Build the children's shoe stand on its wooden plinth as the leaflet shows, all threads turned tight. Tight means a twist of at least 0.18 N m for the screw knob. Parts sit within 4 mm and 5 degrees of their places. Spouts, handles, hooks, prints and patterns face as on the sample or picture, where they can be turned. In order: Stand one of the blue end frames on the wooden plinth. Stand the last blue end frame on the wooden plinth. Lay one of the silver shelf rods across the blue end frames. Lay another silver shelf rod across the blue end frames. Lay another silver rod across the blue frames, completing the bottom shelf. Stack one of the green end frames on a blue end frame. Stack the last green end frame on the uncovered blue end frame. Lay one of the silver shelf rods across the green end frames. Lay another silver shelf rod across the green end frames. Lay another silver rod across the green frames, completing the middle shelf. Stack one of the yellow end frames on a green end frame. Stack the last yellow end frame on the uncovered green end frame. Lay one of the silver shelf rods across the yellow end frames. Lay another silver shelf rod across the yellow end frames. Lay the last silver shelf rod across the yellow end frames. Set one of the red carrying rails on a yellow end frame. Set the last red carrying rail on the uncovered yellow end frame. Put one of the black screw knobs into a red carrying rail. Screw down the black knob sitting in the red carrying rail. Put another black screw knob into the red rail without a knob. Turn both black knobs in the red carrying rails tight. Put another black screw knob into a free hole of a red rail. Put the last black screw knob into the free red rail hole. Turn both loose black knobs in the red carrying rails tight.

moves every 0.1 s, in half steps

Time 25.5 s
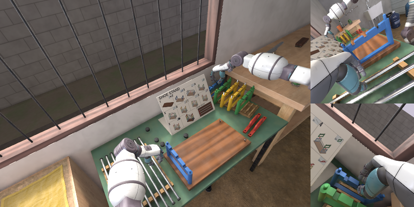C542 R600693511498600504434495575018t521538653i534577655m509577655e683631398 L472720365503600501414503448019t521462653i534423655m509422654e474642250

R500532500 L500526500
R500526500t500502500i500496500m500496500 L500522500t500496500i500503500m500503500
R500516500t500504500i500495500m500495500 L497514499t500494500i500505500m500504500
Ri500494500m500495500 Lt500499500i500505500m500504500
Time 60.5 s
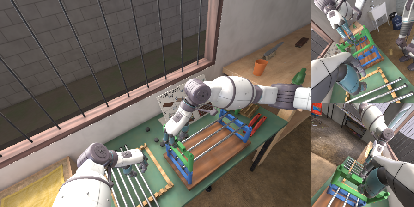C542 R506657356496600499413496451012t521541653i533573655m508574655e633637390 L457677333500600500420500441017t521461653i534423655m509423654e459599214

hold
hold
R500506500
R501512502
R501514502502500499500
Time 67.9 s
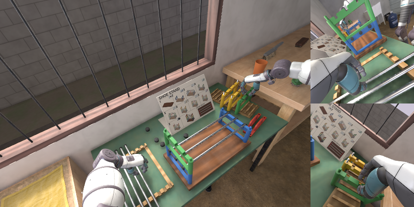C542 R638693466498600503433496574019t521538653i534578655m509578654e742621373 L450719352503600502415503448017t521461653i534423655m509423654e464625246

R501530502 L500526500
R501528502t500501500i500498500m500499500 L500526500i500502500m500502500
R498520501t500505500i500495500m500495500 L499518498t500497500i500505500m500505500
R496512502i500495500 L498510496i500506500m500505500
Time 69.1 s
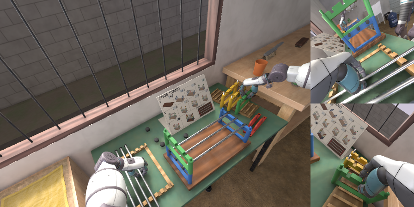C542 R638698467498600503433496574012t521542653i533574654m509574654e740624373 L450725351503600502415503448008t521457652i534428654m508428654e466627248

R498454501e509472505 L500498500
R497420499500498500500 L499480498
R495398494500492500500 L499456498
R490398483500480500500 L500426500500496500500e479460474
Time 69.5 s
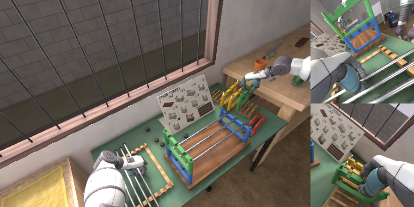C542 R637684466498600504432496573012t521542653i533574654m509574654e743617374 L450721351503600502415503448008t521457652i534428655m508428654e465625246

R483408473498468501500 L503402501500490500500e475450465
R476424467498462501500 L500390500500480500500e476446452
R474438463498460501500 L500390500499472498500e480448443
R469452457498460501500 L500400500499466498500e484450441
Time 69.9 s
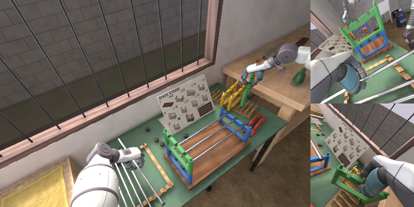C542 R633668460498600503416496554012t521542653i533574654m509574654e745610375 L450699352502600502422502437008t521457652i534429655m508428654e460614237

R466456454498460501500 L500406500501462497500e487452442
R462460451500460500500 L500408500502462499500
R461468448498458501500 L500412500500462500500
R460474446498458501500 L502414499500462500500
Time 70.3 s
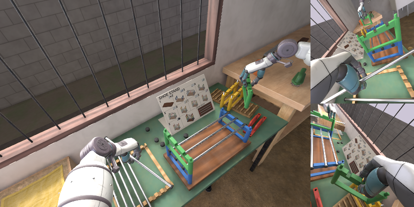C542 R626660449497600502404497528012t521542653i533574654m509574654e743610377 L450680352501600502442503419008t521457652i534429655m508428654e458604225

R461478448498460501500 L502412499502462499500
R463484449498464501500 L503414497502462499500
R465486452498468501500 L504412498502462499500
R466488454499468498500 L505412498500462500500e499454465
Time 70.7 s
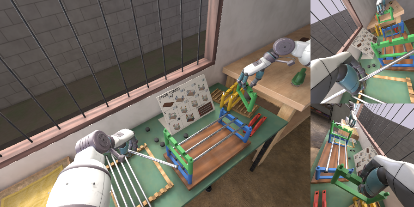C542 R618656439496600501400496502012t521542653i533574654m509574654e738613380 L450662352501600503467503406008t521457652i534429655m508428654e458596216

R465490452499466498500 L507412497500462500500
R463488449498464501500 L508412494502462499500
R459488444498462501500 L512414492502462499500
R457490440500460500500 L517416490500460500500
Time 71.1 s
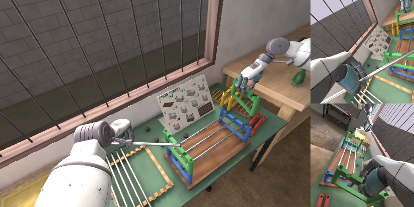C542 R610654428497600500403497476012t521542653i533574654m509574654e731617384 L452644351500600504494504400008t521457652i534429655m508428654e458588210

R454490438500460500500 L521418488500460500500
R451496432497466499500 L531424481500462500500
R450502428497472499500e456518518 L539434475500464500500
R461516443500482500500 L547458472500468500500
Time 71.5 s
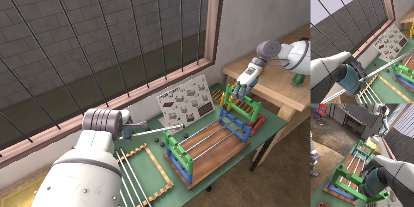C542 R600653414497600499412497452012t521542653i533574654m509574654e722622388 L458628347499600504521504402008t521457652i534429655m508428654e459583205

R479524468 L550482470500472500500
R492520488 L557514465499472498500
L560538464499470498500
R500500500 L550566470499472498500
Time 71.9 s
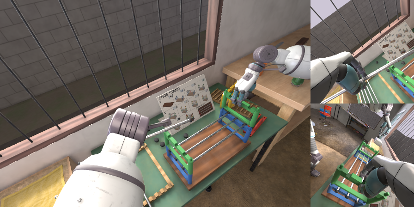C542 R597657410497600499414497450012t521542653i533574654m509574654e720624388 L469629340499600504542504409008t521457652i534429655m508428654e461582200

L534584478500478500500
L517576488498488501500
L506554495
L502526499
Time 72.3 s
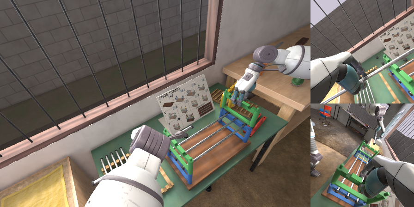C542 R597657410497600499414497450012t521542653i533574654m509574654e720624388 L474644337498600503551504414008t521457652i534429655m508428654e461585199

L502510499
L502498499500500500500
L500498500t500491498i499506498m500504499
R500502500
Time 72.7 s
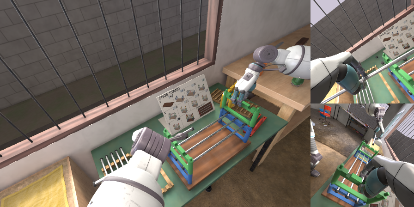C542 R597657410497600499414497450012t521542653i533574654m509574654e720624388 L474645337498600503551504414008t521457652i534429655m509428654e461585200

R501508502498498501500
R503516501
R503516501 Lt501490497m500506497
R500514500
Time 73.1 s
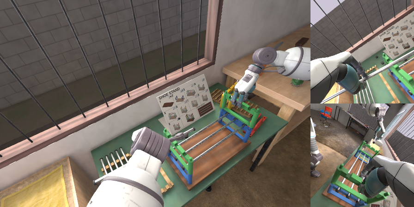C542 R597660410497600498414496449012t521542653i533574654m509574654e720625387 L474646337498600503551503414008t520457653i534429655m509428655e461585200

R500512500501500502500
R500512500
hold
L500498500500498500500
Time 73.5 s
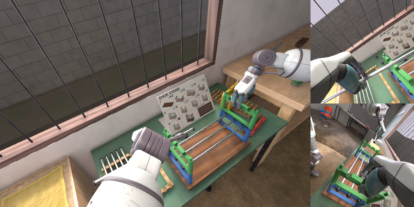C542 R597662410496600499414496449012t521542653i533574654m509574654e721626386 L474645337498600503551503414008t520457653i534429655m509428655e461585200

hold
hold
R500506500
R500512500
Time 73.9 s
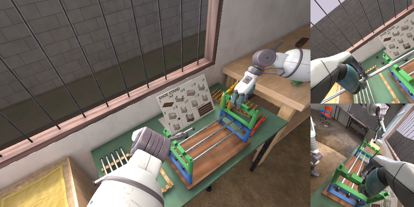C542 R597662410496600499414496449012t521542653i533574654m509574654e721626386 L474645337498600503552504414008t520457653i534429655m509428655e461585200

R500514500
R500514500
R500514500
R500514500
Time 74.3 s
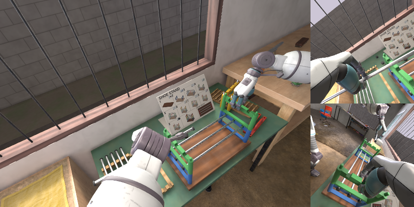C542 R597665410496600498414496449012t521542653i533574654m509574654e721627386 L474645337498600503552503414008t520457653i534429655m509428655e461585200

hold
hold
hold
hold
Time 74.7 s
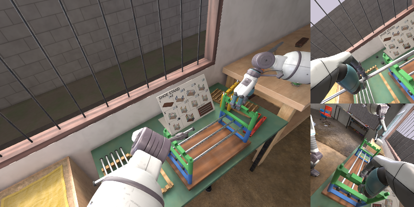C542 R597665410496600499414496449012t521542653i533574654m509574654e721627386 L474646337498600503552503414008t520457653i534429655m509428655e461585200

R502504499t501508498i499496499m500496499 L517498514
R500502500t500503500i500499500m500499500 L537500532e488514541
R501502502t500499500i500501500m500501500 L559502552e482526572
L575500567e480538595
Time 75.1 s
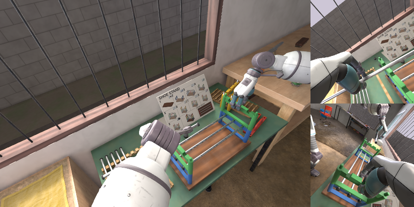C542 R597665410496600499414496449015t521540653i533575655m509575654e721627386 L483646344498600503552503414008t520457653i534429655m509428655e459588208

Ri500501500m500501500 L586502573500498500500e481548612
R500498500t500499500i500501500m500501500 L588502576e487548620
R500480500t500497500i500503500m500503500 L588500576e496546625
R501458502t500493500i500507500m500507500 L587500575500498500500e504542628
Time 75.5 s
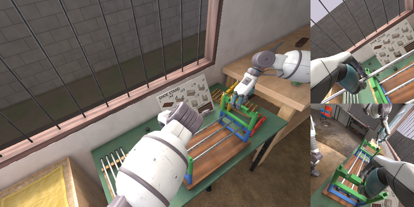C542 R597662410496600499414496449019t521538653i533578654m509578654e721627386 L501646360498600503553504415008t520457653i534429655m509428655e456598232

R510448507i500506500m500506500 L588504572t502490497i499506498e511540629
R522448514t500499500i500501500m500501500 L589504574500498500500e517538629
R546458534499502498500t501506500i500496500m500496500 L588504576e525534627
R570470552501504497500t500501500i500499500m500499500 L590506576501498502500e531530625
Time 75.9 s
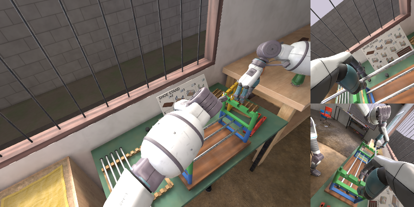C542 R604653415497600499414497450022t522537653i533579655m509580654e723621387 L519647376499600503554503416008t521457653i534429655m509428654e460606259

R584482563501506497500t500502500i500497500m500497500 L589508574e538528621
R588488563501508497500t500502500m500499500 L588512572500498500500e544528616
R589492565501508497500t500499500i500499500m500499500 L583516570e546528606
R587494566501506497500t500499500i500499500m500499500 L575522563e547526593
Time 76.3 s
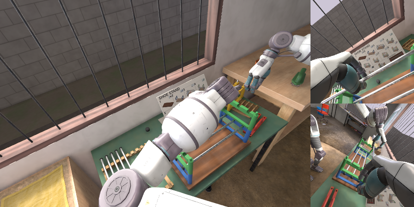C542 R622650428498600500411498454020t521537653i533578655m509578654e733614383 L537651391499600503555503417008t521457653i534429655m509428654e469612284

R584498563500504496500t500504499i500497499m500497499 L551528545e536524560
R579496558502504495500t500499500i500499500m499500500 L529530524e521518528
R563496546t500503500i500499500m500499500 L510520508e509510505
R542498529t501507498i500497499m500497499 Le502504499
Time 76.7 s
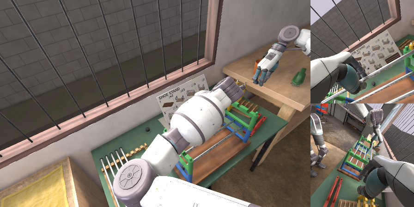C542 R637649440500600500410500456017t522539653i534576654m509577654e739609381 L543656396498600503555503417008t521457653i534429655m509428654e474616293

R522498514t501509498i499496499m500496499
Rt500497501i500502501m500502501
R501500502500502500500t499494502
Rm500503501
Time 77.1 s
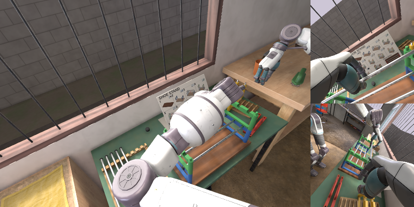C542 R639649441500600500410500457017t522540653i533577655m509577654e740608381 L543656396498600503555503416008t521457653i534429655m509428654e474616292

R499502498500500500500
L499500498
L499508498
L500514500
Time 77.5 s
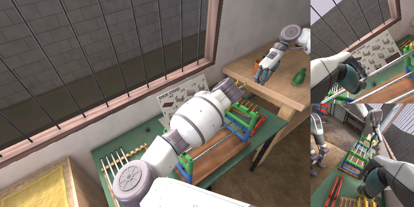C542 R639649441500600500410500457018t521539653i533577655m509578654e740608381 L543657395498600503555503416008t521457653i534429655m509428654e474616292

L502518499502500499500
L502518499
L501518497
R500498500 L499516498
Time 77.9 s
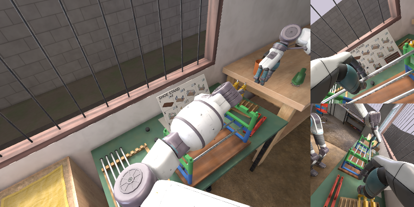C542 R639649441500600500410500457018t521539653i533577655m509578654e740608381 L543661395499600504555504417008t521457653i534429655m509428654e475618291

L500514500
L500514500
hold
hold
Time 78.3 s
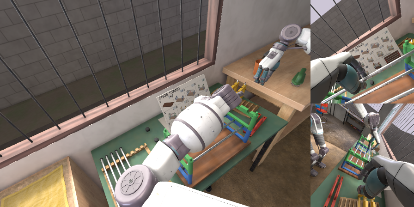C542 R639649441500600500410500457018t521539653i533577655m509578654e740608381 L543663395499600504555504417008t521457653i534429655m509428654e475620290

R500500500
hold
L502500499t502492498i499505498m500504499
L500504500t501497499i500502499m500501499
L500506500t500501500i500499500m500499500
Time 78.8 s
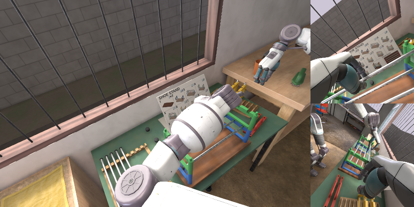C542 R639649441500600500410500457018t521539653i533577655m509578654e740608381 L543663395499600504555504416009t521458653i534429655m510428655e475620290

L500504500
Lt500501500i500499500m500499500
Li500499500m500499500
L500496500t500503500i500497500m500497500
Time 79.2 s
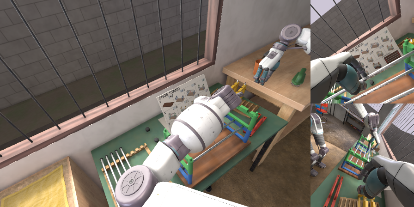C542 R639649441500600500410500457018t521539653i533577655m509578654e740608381 L543664395499600504555504417012t521459653i534427655m509426655e475620290

L500478500t500506500i500492500m500493500e497484508
L497458497t500506500i500492500m500493500e493472508
L478438490500502500500
L455430479500506500500t500497501i500502500m500502500
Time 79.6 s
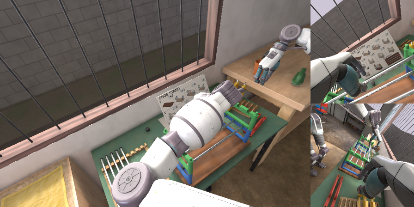C542 R639649441500600500410500457018t521539653i533577655m509578654e740608381 L542656395499600504554504416026t521465653i534419655m510419655e473616290

L430438466500512500500t501496500i499503499m499503499
L412454457498518501500t501493499i499504499m499504499e446454406
L401470453500526500500t500499500i499500500m500501500e447454384
L399476452500532500500t500496499i500501500m500501500e452456370
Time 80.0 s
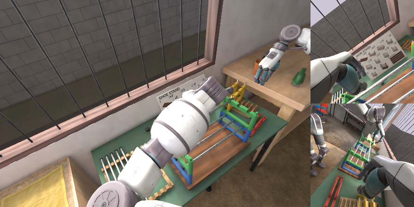C542 R639649441500600500410500457018t521539653i533577655m509578654e740608381 L525646387498600504543504410017t522460653i533423654m509423654e463607272

L399486452499536498500t500501500i500500501e461460366
L399490452499538498500t500499500i500501500e471462370
L399494452500538500500t500502501e480464375
L397496453500538500500e487462385
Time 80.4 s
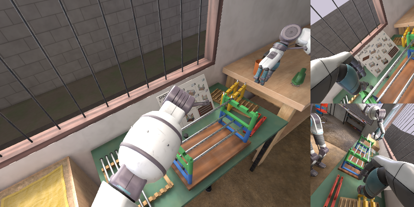C542 R639649441500600500410500457018t521539653i533577655m509578654e740608381 L504643377499600504518504402017t521460653i533423654m509423654e456598245

L397500453499538498500
L397506453499538498500
L397512453501538497500
L399518452499538498500
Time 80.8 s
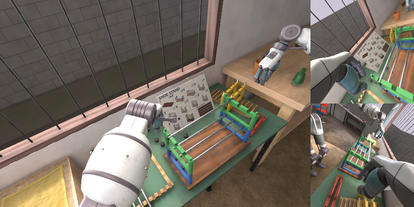C542 R639649441500600500410500457018t521539653i533577655m509578654e740608381 L482644367500600504490504401018t521461653i533424654m509423654e456593226

L401528453500538500500
L405536456500538500500
L411552459500540500500
L416562461500540500500e503512501
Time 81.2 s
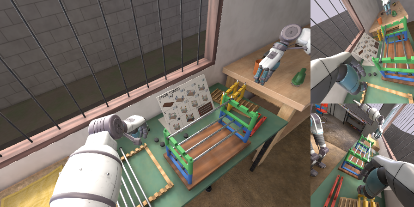C542 R639649441500600501410500457018t521539653i533577655m509578654e740608381 L462652357501600504463504407018t521461653i533424654m509423654e457593219

L425576466498540501500e501518513
L434582471499538503500
L450598477498538501500
L459600483498538501500
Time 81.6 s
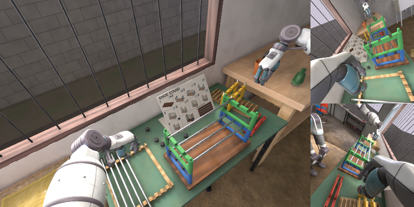C542 R639649441500600500410500457018t521539653i533577655m509578654e740608381 L448669350502600503439504421018t521461653i533424654m509423654e457599223

L470606487499538503500
L478608490499536503500e507546554
L486610493499532503500e508546556
L492610497498526501500e512548554
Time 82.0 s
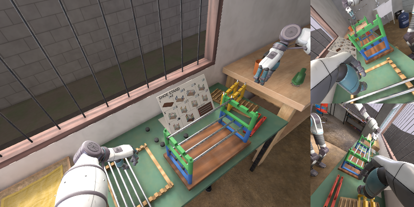C542 R639649441500600501410501457018t521539653i533577655m509578654e740608381 L443692348503600503421504439018t521461653i533424654m509423654e459609234

L499612498498520501500e516550550
L501602502499514503500e517544543
L500580500e514534531
L502558499
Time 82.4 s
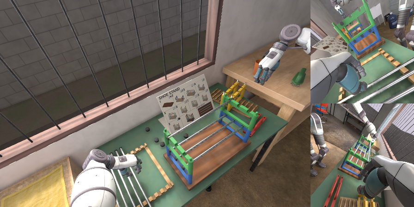C542 R639649441500600500410501457018t521539653i533577655m509578654e740608381 L443713347503600502415503448018t521461653i533424654m509423654e462619244

L500528500
hold
hold
hold
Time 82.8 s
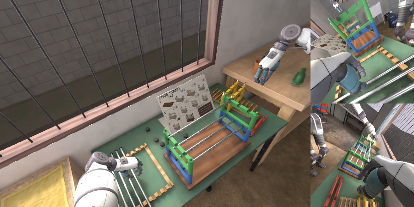C542 R639649441500600501410500457018t521539653i533577655m509578654e740608381 L443717347502600501415503448018t521461653i533424654m509423654e463621245

L500506500
L498514501502502499500
L498522501
L500524500500500500500
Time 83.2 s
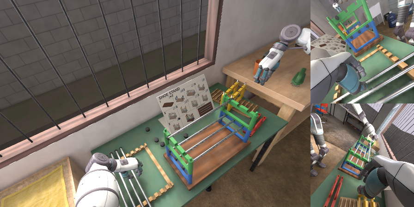C542 R639649441500600500410500457018t521539653i533577655m509578654e740608381 L443719347503600502414503449018t521461653i533424654m509423654e463622246

L500526500
L500526500t500498500i501501500m500501500
L499520498t500494500i501504500m500504500
L497510499i500504500
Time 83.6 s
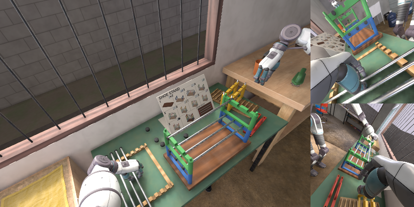C542 R639649441500600500410500457018t521539653i533577655m509578654e740608381 L443724347502600502414503448014t521459653i534425654m509424654e465625248

Lt500501500i500504500m500504500
Lt500499500i499500500m500499500
Lt500494498i499502499m500501499
Lt501489497i499503499m500503499
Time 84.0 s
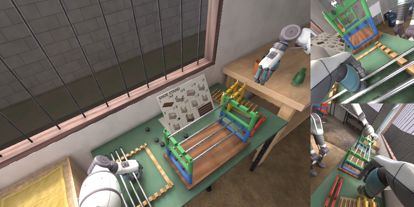C542 R639649441500600500410500457018t521539653i533577655m509578654e740608381 L443724347502600502414503448010t521457653i533427654m509426654e465625248

Lt501487496i499505498m500505498
Lt501489497
hold
hold
L500496500
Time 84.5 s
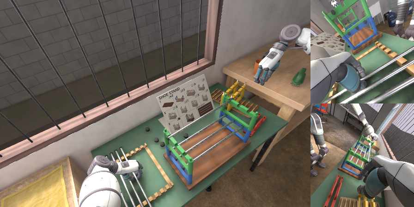C542 R639649441500600500410500457018t521539653i533577655m509578654e740608381 L443724347502600502414503448008t521455653i533427654m509427654e465625248

L500480500
L500456500
L500424500500498500500e481460473
L501404497500494500500e478448466
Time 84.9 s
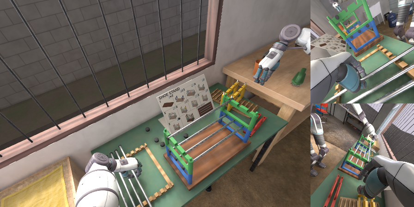C542 R639649441500600500410500457018t521539653i533577655m509578654e740608381 L443716347502600502415503448008t521455653i533427654m509427654e463621244

L501392497499490498500e479446459
L500388500499486498500e484450455
L502390499499478498500e486452449
L503386503502472499500e488448444
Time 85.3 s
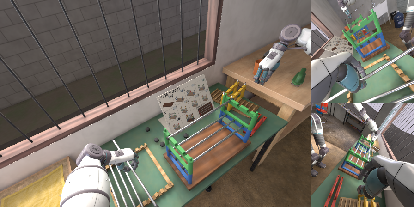C542 R639649441500600500410500457018t521539653i533577655m509578654e740608381 L443693347502600502421502439008t521455653i533427654m509427654e459610235

L511388504502468499500e489448443
L520394504501468497500e493452446
L530394508501466497500e495452450
L538394511500464500500
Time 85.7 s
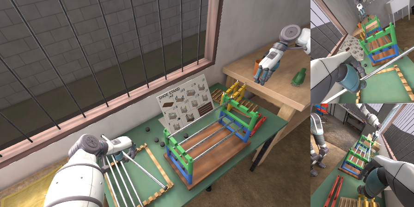C542 R639649441500600500410500457018t521539653i533577655m509578654e740608381 L446670349502600503437503422008t521455653i533427654m509427654e457599223

L551404514500464500500
L562410520502464499500
L573420524502466499500
L583432528502466499500
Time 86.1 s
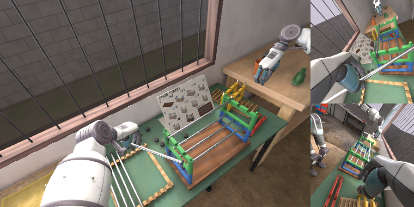C542 R639649441500600500410500457018t521539653i533577655m509578654e740608381 L458651353500600504459503409008t521455653i533427654m509427654e457592217

L590446529501464497500
L597456530501464497500e497486512
L601468533500464500500
L604476534500464500500
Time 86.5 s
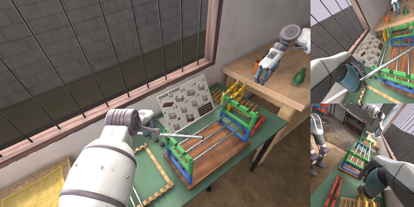C542 R639649441500600501410500457018t521539653i533577655m509578654e740608381 L478642359500600504484504401008t521455653i533427654m509427654e456589219

L606488535501464497500
L606492535502466499500
L606496535500466500500
L606500535500464500500e499526599
